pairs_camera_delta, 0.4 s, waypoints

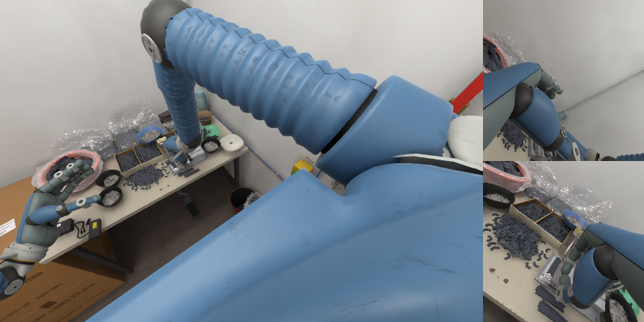R -334 6 975, -6 60 80, -70 -60 39, 0, tips 30 62 176, 33 89 179, 11 71 107, -18 67 96. L -537 72 623, 75 -58 33, 66 59 -46, 154, tips 26 17 196, 37 -167 199, 7 -168 200, -22 -169 194. Camera 817, 1 -64 -77

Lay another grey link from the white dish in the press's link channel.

R: position x=-31 y=+26 z=+21 thumb thumb_x=+0 thumb_y=+2 thumb_z=-1 index index_x=+1 index_y=-4 index_z=-2 middle middle_x=+0 middle_y=+0 middle_z=-3 ring ring_x=+0 ring_y=+1 ring_z=-3 | L: position x=+0 y=+0 z=+0 rotation rx=+0.0 ry=-0.1 rz=+0.0
